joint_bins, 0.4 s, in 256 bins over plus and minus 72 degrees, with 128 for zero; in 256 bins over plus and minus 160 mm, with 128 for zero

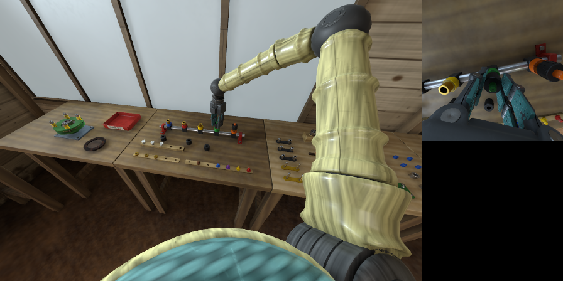R joints 129 35 25 93 127 54 89, 803 -350 113, 0 1 -100, -88 -47 0, 30. Torso joints 663. Head -22 43. Camera 126 -32 666, 67 -28 -69, -38 -93 0

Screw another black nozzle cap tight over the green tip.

130 125 124 128 133 125 151 56 128 128 128
